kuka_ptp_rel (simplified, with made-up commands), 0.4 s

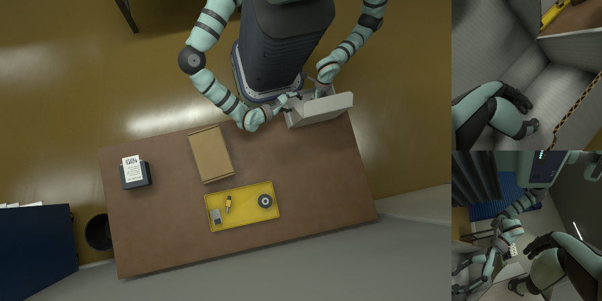R joints 63 61 -81 88 -21 69 13, 441 -107 894, 15 78 -61, -53 59 62, 47, tips 12 11 105, 18 71 105, 4 71 105. L joints 26 16 -48 103 21 -85 78, 433 13 732, 3 -10 -99, -99 14 -4, 18, tips 13 -27 102, 17 -58 105, 4 -58 104. Torso joints 236. Base. Camera 706 -438 1975, -13 3 -99, 22 97 0

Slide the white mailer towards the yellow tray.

R: PTP_REL {A1 -0.20, A2 0.87, A3 0.00, A4 -0.12, A5 -0.27, A6 1.10, A7 -0.23}
R: GRIP(50.7)
R: SET_thumb({thumb_x 1.5, thumb_y -2.0, thumb_z 0.0})
L: GRIP(26.0)
